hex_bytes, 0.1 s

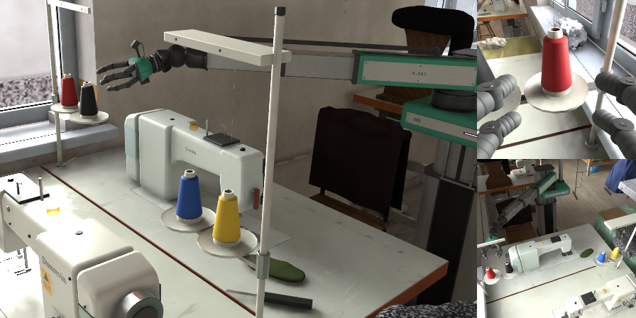R -397 432 1735, -85 25 -46, -48 0 88, 65, tips 19 -41 146, 18 40 147, -18 41 147, -18 -41 146. Camera 735, 2 37 93, 100 -4 0

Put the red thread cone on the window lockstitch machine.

done
